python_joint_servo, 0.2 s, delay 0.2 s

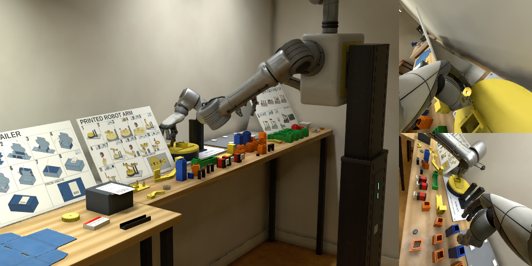R joints 30 51 -37 133 51 -74 20, 528 -158 191, 0 0 -100, 67 74 0, 43, tips 14 21 134, 26 80 135, 7 80 135, -11 43 71. L joints 47 26 -50 79 19 -110 117, 703 241 87, 0 -1 -100, -29 -96 1, 19, tips 16 -33 134, 26 -69 136, 7 -67 134, -11 -45 62. Torso joints 803. Base. Camera -758 2058 604, 57 -80 -20, -82 -58 0
right.servo_j([0.519, 0.884, -0.652, 2.329, 0.885, -1.300, 0.357])
right.gripper.move(0.043)
right.move_thumb(0.014, 0.021, 0.134)
right.move_index(0.026, 0.080, 0.135)
right.move_middle(0.007, 0.080, 0.135)
right.move_ring(-0.011, 0.043, 0.071)
left.servo_j([0.812, 0.455, -0.879, 1.386, 0.338, -1.916, 2.039])
left.gripper.move(0.019)
left.move_thumb(0.016, -0.033, 0.134)
left.move_index(0.026, -0.069, 0.136)
left.move_middle(0.007, -0.067, 0.134)
left.move_ring(-0.011, -0.045, 0.062)
torso.move(0.803)
base.move(0.000, 0.000, 0.000)

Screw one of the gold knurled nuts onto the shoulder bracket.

right.servo_j([0.518, 0.884, -0.651, 2.331, 0.884, -1.300, 0.358])
right.move_middle(0.007, 0.081, 0.135)
left.servo_j([0.791, 0.553, -0.947, 1.512, 0.340, -1.776, 1.869])
left.gripper.move(0.022)
left.move_thumb(0.015, -0.032, 0.133)
left.move_index(0.026, -0.071, 0.136)
left.move_middle(0.007, -0.070, 0.134)
left.move_ring(-0.011, -0.045, 0.063)
base.move(0.000, 0.000, -0.001)
